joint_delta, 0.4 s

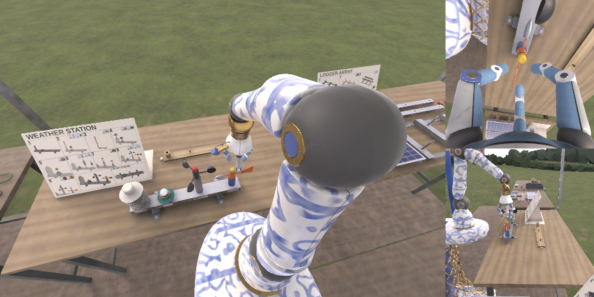R joints -15 1 -18 127 0 52 12, 378 -15 211, 0 0 -100, 97 -25 0, 44, tips 0 -31 147, 26 15 146, -25 14 146. Torso joints 587. Base. Head -14 50. Camera 15 132 756, 62 -16 -77, -25 -97 0

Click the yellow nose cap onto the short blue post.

R540434471401473663533506t500498500i503502500m496502500 B500500500 E501500
